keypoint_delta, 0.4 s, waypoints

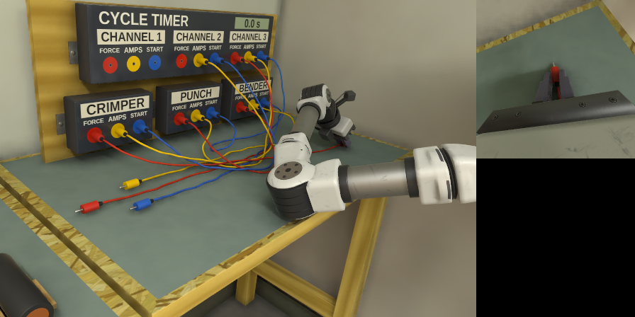R 351 362 1100, 58 65 49, 64 0 -76, 15. Base. Camera 378, 4 38 93, 100 -9 0

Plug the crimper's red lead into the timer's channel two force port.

R500474498507501492488501515 B500500500
